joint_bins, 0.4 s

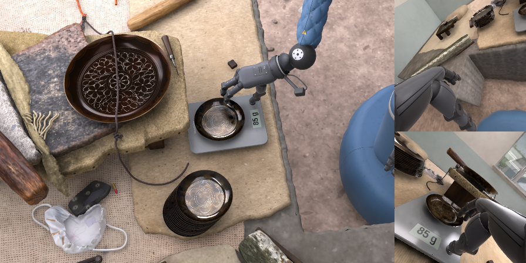R joints -14 39 -17 93 -46 -53 112, 371 -497 50, 26 -26 -93, 65 -66 37, 63, tips 16 8 123, 27 87 124, 6 88 124, -13 40 67. L joints 11 7 -72 106 -32 -88 71, 285 -43 110, -7 0 -100, -100 0 7, 96, tips 17 13 122, 29 -106 123, 6 -107 125, -18 -107 121. Torso joints 195. Camera 1073 64 1420, -34 -37 -86, -63 77 -8

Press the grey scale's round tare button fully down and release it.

111 148 135 153 147 125 121 175 129 127 128 128 128 128 128 128 128 128 128 128 128 128 128 128 128 128 128 255 128 128 128 128 128 128 128 128 128 128 128 128 128
